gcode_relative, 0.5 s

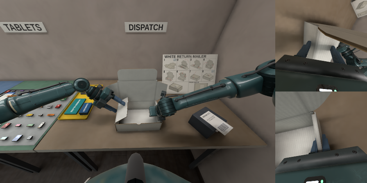R 468 -122 842, 52 0 -85, 3 -100 2, 9. L 463 97 911, 0 -72 -70, 1 -70 72, 66. Base. Head -1 38. Camera 114 -1 1289, 79 -1 -61, -2 -100 0

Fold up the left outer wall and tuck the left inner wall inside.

T1 G91 G1 X0.0 Y0.0 Z0.0 A0.0 B0.0 C0.0 S0.0
T2 G91 G1 X4.0 Y-12.1 Z-14.4 A33.3 B-7.1 C1.4 S60.3
